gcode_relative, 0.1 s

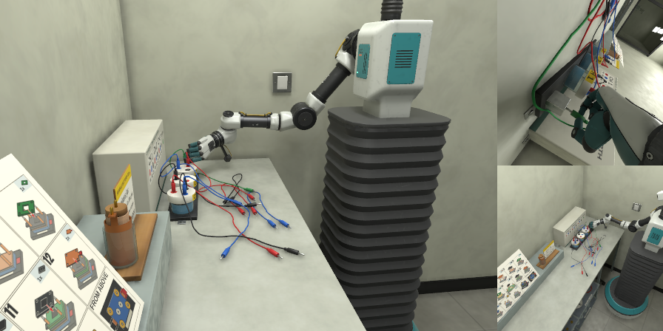R 694 -165 86, 97 0 -22, -2 100 -7, 0, tips 19 36 106, 19 56 108, 6 45 62, -11 43 56, -23 41 51. Base. Camera 605 1183 512, -12 -94 -33, -99 13 0

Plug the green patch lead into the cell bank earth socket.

G91 G1 X0.1 Y-0.1 Z-0.4 A0.0 B0.0 C0.0 S0.0
